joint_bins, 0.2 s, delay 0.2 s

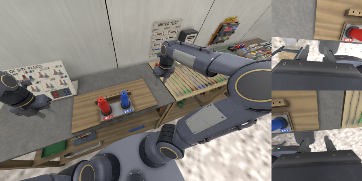R joints -39 1 -43 101 -20 78 0, 370 -313 250, 0 0 -100, 0 -100 0, 49. L joints 1 0 -3 102 -20 77 0, 367 317 249, 0 -1 -100, 1 -100 1, 48. Torso joints 531. Base. Camera 43 -26 678, 58 -21 -78, -34 -94 0

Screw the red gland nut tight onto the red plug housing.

done
